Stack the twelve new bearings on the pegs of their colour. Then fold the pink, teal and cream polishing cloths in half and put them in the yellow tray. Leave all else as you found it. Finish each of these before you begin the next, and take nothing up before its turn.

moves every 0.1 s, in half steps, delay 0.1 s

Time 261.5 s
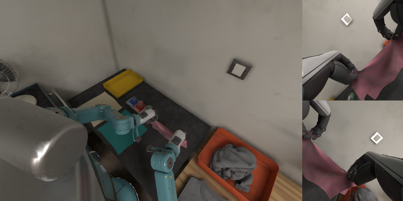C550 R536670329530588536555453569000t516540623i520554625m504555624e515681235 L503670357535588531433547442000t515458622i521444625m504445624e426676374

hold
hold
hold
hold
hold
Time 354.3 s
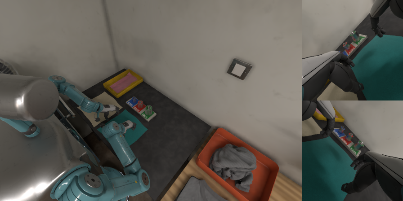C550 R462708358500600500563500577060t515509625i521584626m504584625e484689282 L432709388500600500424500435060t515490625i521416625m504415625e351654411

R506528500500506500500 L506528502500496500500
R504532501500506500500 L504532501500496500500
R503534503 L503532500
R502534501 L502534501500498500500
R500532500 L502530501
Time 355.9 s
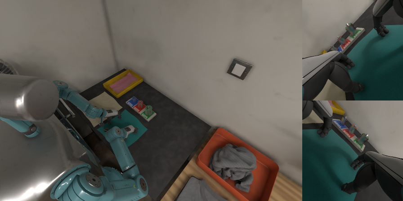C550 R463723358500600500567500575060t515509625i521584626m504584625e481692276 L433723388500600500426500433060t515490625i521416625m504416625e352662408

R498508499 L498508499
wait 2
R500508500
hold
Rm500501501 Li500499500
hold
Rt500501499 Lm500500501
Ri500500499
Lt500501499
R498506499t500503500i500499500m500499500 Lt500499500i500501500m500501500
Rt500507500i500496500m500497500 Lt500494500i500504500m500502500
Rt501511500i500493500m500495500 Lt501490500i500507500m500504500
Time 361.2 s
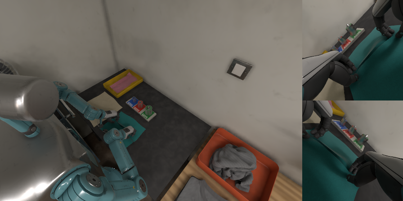C550 R463723357502600503566496575009t515539622i521561624m504564624e481693275 L432723387502600502426503433010t516461622i521437624m504436624e350663407

R500502497t501502500 L495504496t500499500
Ri500498500 L495504496500500500500t500499500m500501500
R498504499t500503500i500498500m500497500 Lt500498500i500504499m500502500
Rt500503499
Rt500503499i500498500 L498504499i500505499
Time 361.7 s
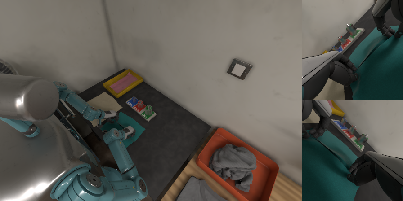C550 R463723357502600503566496575005t516540622i521558624m504562625e481693275 L432723387502600503426504432008t516460622i521437625m504437624e350663407

Rt500503499i500498500m500497499 Lt500499500m500501500
Lt500498500i500505499m500501500
Rt500503499
Ri500498499m500498500 Li500505499m500502500
Ri500497499 Lt500498499
Rm500499500
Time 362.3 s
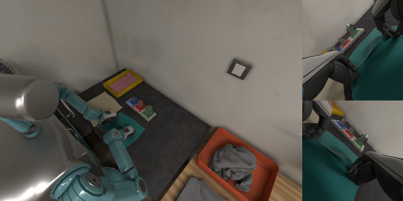C550 R463723357503600503566496575001t516542622i521558624m504559624e481693275 L431723387502600502426503432001t516457621i521441624m504440624e350663407

Li499504499m500501500
Rt500505499i499496499m500498500 Lt500496499i499506498m500502500
R498502499t501507498i499494498m500497499 L498502499t500494498i499507497
Rt501508497 Li500507498m500502499
Rt501508497i500493498m500497499 Lt500495498m500502499
Lm500502499
Lt500497499i500505498
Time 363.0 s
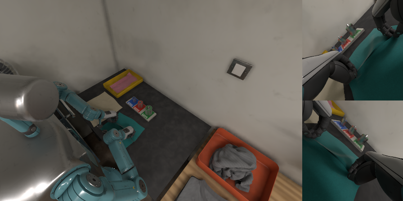C550 R462723357502600503566496575000t516543622i521557624m504557624e481693275 L431723387502600502426503432000t516453620i521444624m504444623e350663407

R500502500t501509497m500498499 Lm500501500
Lm500501500
Ri499493497
Rm500497499
R500500500i499492497
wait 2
Lt501497499
hold
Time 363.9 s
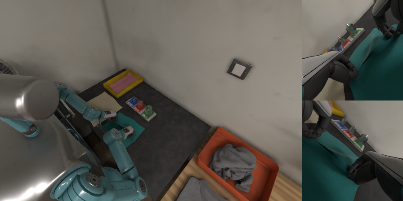C550 R462723357502600502566497575000t516543622i521557624m504556624e481693275 L431723387502600502426503432000t516453620i521444624m504444623e350663407

hold
R502500501t501508498i500493498m501498500 L500500500t500498500i499505499
R502498501t501507498 L500498500t500499500i499504499
R502496501 L500496500
R500494500m500498499 L502494501
R500492500t500505498i500494498 L502492501
R500490500t500504499i500495499m500499500 L500490500
R500490500 L500490500
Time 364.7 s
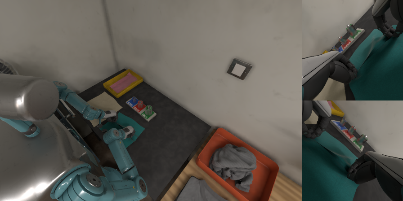C550 R463722357502600502566497575000t516543623i521557625m504556624e481693275 L431722387502600502426503433000t515454621i520444624m504444623e350662407

R500490500t500503499i499496499 L500490500m500500501
R500488500t500502499 L500488500
R500490500t500501500i500498499 L500490500t500509503i501500501m500500502
R500494500t499500500m499500500 L502494501t500505502i501499500m500498501
Ri500499500 Lt501499500i500502499m500500499
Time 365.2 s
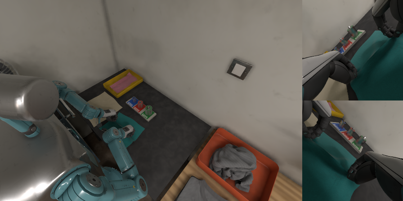C550 R462719357502600503566497575000t516542623i521556625m505555625e481692276 L431719386502600502426503433000t515455622i521444624m504444624e350662408

Rt500499500m500501500 Lt500504502i500500501m500500501
Lm500500501
Ri500501500 Lm500500501
Lt500502500
hold
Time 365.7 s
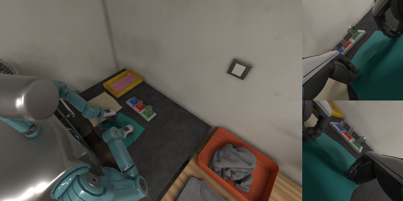C550 R462719357502600503566497575000t515541623i521556625m504556625e481692276 L431719387502600502426503433003t515462625i521444626m504443626e350662408

Rt500501500i500499500
Rt500502500m500499500
Rt500494501i500503500m500503500 Lt500502500i500498500m500498500
R500498500t500488501i500508500m500508500 L498498499500498500500t500508500i500492500m500493500
R502498501t500495501i500502501m500502501 L498496499500496500500t500502500i500498500m500498500
R505494504t500493500i500505500m500505500 L497494495500492500500t500506500i500494500m500495500
R506492505t500498500i500502500m500502500 L497492492500488500500t500502500i500498500m500498500
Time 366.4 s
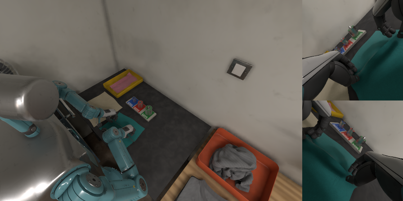C550 R463718357502600503566497575013t515533624i521561625m504561625e481692276 L431718387502600502427503431013t515467624i521439626m504439626e350662408

R505494504t500492500i500508500m500508500 L497494492501490498500t500507500i500493500m500493500
R502496501t500488500i500512500m500511500 L498496496501494498500t500511500i500489500m500489500
Rt500488500i500511500m500511500 L498498499500496500500t500514500i500487500m500487500
Li500490500
hold
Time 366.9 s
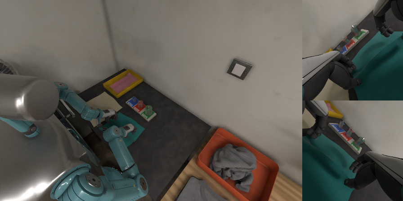C550 R464717358502600503566497575038t515520624i521574625m504574625e481692277 L430717385502600503433504426040t515480624i521426626m504426626e352663407

hold
hold
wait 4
R500502500t500502500i500499500 L503502500t501498500i500502500m500501500
R500504500t500506500i500497500m500499500 L506504502t501494499i500504499m500502499
R500510500t500503500m500498500 L507510504t500498500i500502500m500501500
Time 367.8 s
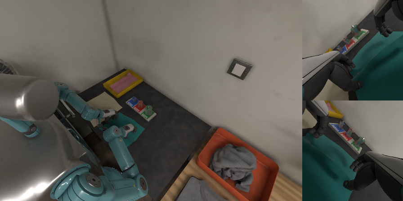C550 R463717358502600503566497575040t515519624i521575625m504575625e481692277 L431717385502600503433503426045t515483624i521424626m504423626e352664407

R500514500t500502500m500499500 L507514504t500495500i500503500m500502500
R500518500t500506499i500496499m500497500 L504518501t500500501i500501500m500501500
R501518498t500499500i500499500 L502518501t500501500i500499500
R503514500 L499514502t500502500i500499500
R502510501t500497500 L500510500
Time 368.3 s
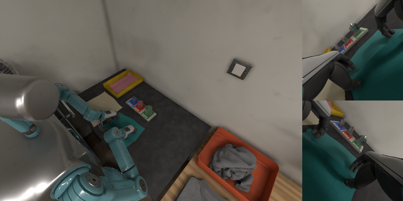C550 R464721358502600502566497575033t515523624i521571625m504572625e481693275 L432721386502600503433503426040t515481624i521425625m504425625e352665406

Ri500501500
hold
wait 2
L500502500
R500502500
R500504500 L500504500
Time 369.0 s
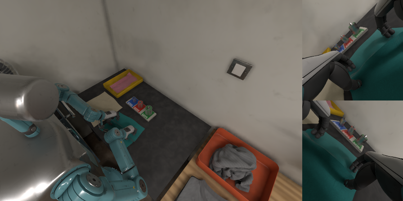C550 R464722358502600503566497575035t515522624i521572625m504572625e481693275 L432722386502600503433503426041t515481624i521425625m504425625e352666406

R500506500 L500504500
R500506500 L500504500
L500506500
hold
Rt500500501 L499504502
Lt501501501
hold
Rt500499500
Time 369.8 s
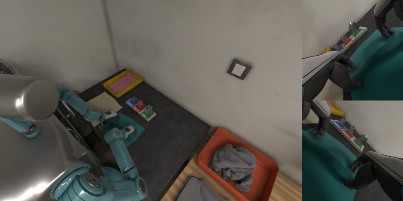C550 R464723358502600503566497575034t515522625i521572625m504572625e481693275 L432723386502600502433503426040t515481625i521425625m504425625e352666405

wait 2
Rt500502500i500499500 Lt500498500i500501500
Rt501507499i500496499m500499500 L500504500t501494499i500504500m500502500
Rt500501500i500499500m499500500 Lt501490498i500506499m500503499
Rt501505499i500497500m500498500 Lt501488498i500506499m500504499
Rt501500500i500501500m500499500 L500502503i500505499
R502502501t501504500i500499500 L500502503t501492499m500502500
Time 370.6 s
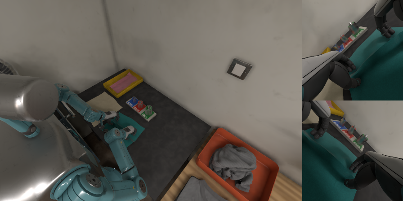C550 R463723358502600502566497575032t515523624i521570625m504571625e481693275 L432723386502600502433503426030t515475624i521431625m504428624e352666405

Rt500502500i500499500m500498500 Li500503499m500503500
Ri500499500m500499500 L500502500t500498500i500501500
R500504500t501507499i500496500m500498500 L502504501t500501500
Rt500502500i500501500m500501500 Li500499501m500500501
Rt501506499i500498500m500499500 Lt500503501i500499501
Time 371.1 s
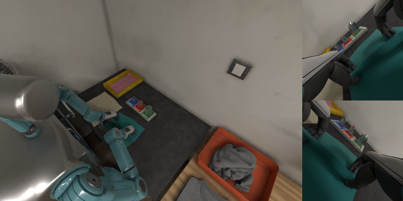C550 R463723358502600502566497575030t515523624i521568625m504569625e480693275 L432723386502600503433503426020t516468623i521434624m504432624e352666405

Rt501502500 L500504500
Rt501507499i500496500m500498500 Lt500500501i500501500m500501500
Rt500501500i500501500m500501500
Rt501506499i500499500m500499500 Lt500501501
Rt501500500i500501500m500498500
Rt501502500m500500501 Lt500498500i500502500m500502500
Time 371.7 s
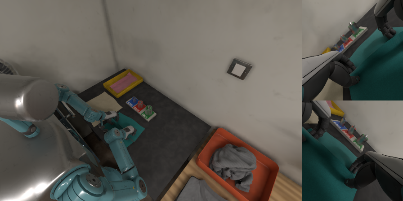C550 R463723358502600502566497575027t515525624i521566625m504568625e480693275 L432723386502600503433504426020t515468623i521435625m504433625e352666405

Rt501507499i500497500m500499500 Lt500494498i500505499m500503499
Rt500505500i500498500m500497500
Rt501505499m500498499 L500504503t500496499i500502500m500502500
Rt500501500m500498500 Lt500499500i500499500
Rt501505499i500498500 Lt500500501m500500501
Rt500501500i500499500m500499500 Lt501496500i500501500m500501500
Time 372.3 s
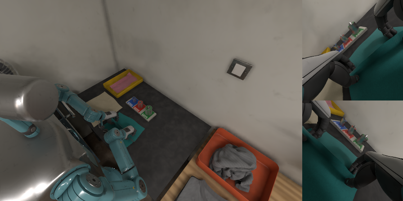C550 R463723358502600502566497575023t515526624i521564625m504564625e480693275 L432723386502600502433503426014t515466623i521438624m504436625e352666405

Rt501504500 Lt501494499i500503500m500502500
Rt501508498i500497499m500498499 Li500504499m500502499
Rt500506500i500499500m500498500 Li500503500m500502500
Rt501505499i500499500m500499500 Lt500499500i500500501m500501500
R503502500t500499501i500501501 Lt500501501i500498501
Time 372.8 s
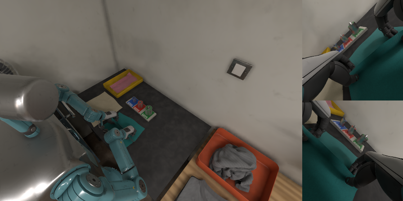C550 R463723358502600502566497575017t515529624i521561625m504563625e480693275 L432723386502600502433503426007t516462623i521442624m504438624e352666405

Rt500503499i500499500 L500504500
Rt500502500i500501500 Lt500502501
Ri500499499 Lt500499500i500501500m500501500
Rt500506499i500497499m500499500
R502504501t500502500i500501501m500500501 L500504500
Rt500505499i500499500m500499500
Rt500501500i500500501m500498500 Lt500501500
Rt500504499i500499499m500499499 Li500499500
Rt500508498i500497499m500498499 Lt500502501
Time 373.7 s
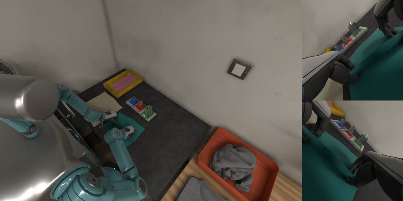C550 R463723358502600502566497575015t515530624i521560625m504561625e480693275 L432723386502600503433504426007t516462623i521441625m504439624e352666405

R502502501t500502500i500499500m500501500 Lm500500501
Rt500504499i500498500m500499500 Lt500499500i500502500m500501500
Rt500500501i500501501m500500501 Lt500495498i500504499m500502499
Rt500501500m500501500 Lt500493498i500505499m500503499
Rt500505499i500498500m500499500 L499502502
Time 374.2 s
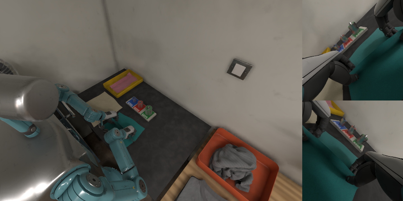C550 R464723358502600502566497575011t515533624i521559625m504560625e480693275 L432723386502600503433503426004t516461623i521443624m504441624e352666405

Rt500501500i500499500m500500501 L500502500
R500504500t500505499i500497499m500498500 Li499504499
Rt500501500i500501500 L500504500i499503499m500501500
Rt500502500i500499500 Lt500497499
Rt501506498i500497499m500498499 Lt501498499i500502499
Rt500500501i500501500m500499500 Lt501499500i500501500
Rt500503499i500499500 Lt501496499i500503499m500501500
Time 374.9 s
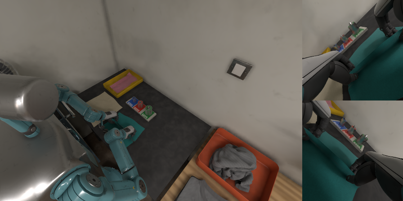C550 R463723358502600503566497575007t515536624i521556625m504559625e480693275 L432723386503600503433504426002t515459623i521443624m504442624e352666405

R502504501t500498501i500500501m500499501 Lt501495499i500504499
Rt500502499i500499500m500500501 Lm500502500
Rt501506498i500498499m500499499
Rt500501500i500499500m500499500 Lt501494498
Rt501504499i500498499m500498499 Li500505499m500502499
Rt501508498i500496499m500497499
Rt501509497i500495498
R503502500 L498504499
hold
Rt501507498 Lm500502500
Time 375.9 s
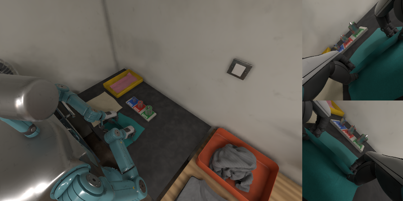C550 R464723358502600503566497575000t515539623i521553624m504555624e480693275 L432723386503600503433504426001t516459623i521444625m504443625e352666405

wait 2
Ri499497499 Lm500502499
Rt501506498
hold
Rt501507498i500496499
R500498500 L498502499i499505498
R500494500t501508498 L498498499
R499490502m500498500 L498492499
R499484502t501507498 L500484500t501493498
R499478502t500506498 L500478500
